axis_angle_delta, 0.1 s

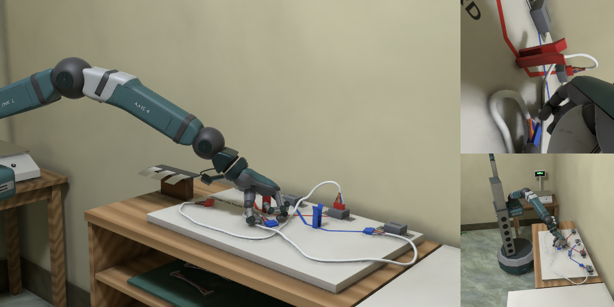R 216 -778 24, -35 -41 -84, 74 -67 2, 22, tips 17 21 106, 17 73 108, 6 43 74. Base. Camera -1012 -1205 505, 89 39 -24, 40 -92 2

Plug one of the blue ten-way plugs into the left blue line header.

position: -0.2 -0.3 0.1; rotation: -0.67 0.52 0.54 13.0; gripper: 2.2; thumb: 0.0 0.0 0.0; index: 0.0 0.0 0.0; middle: -0.1 0.1 0.0
base: 0.0 0.0 0.0
